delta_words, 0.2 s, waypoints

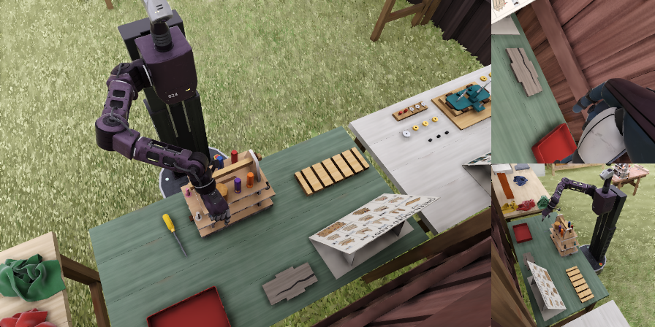R -80 960 356, -14 98 -17, 73 -2 -69, 46, tips 13 0 104, 13 79 105, 5 36 62, -8 34 55, -18 33 50. Base. Camera 1300, 1 87 50, 100 -1 0

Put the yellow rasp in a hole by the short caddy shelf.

R left 29 down 25 near 7 tipaway 3 ccw 10 tipright 1 open 1t500500500i499500500m500500499r500500500l501500499 B500500500
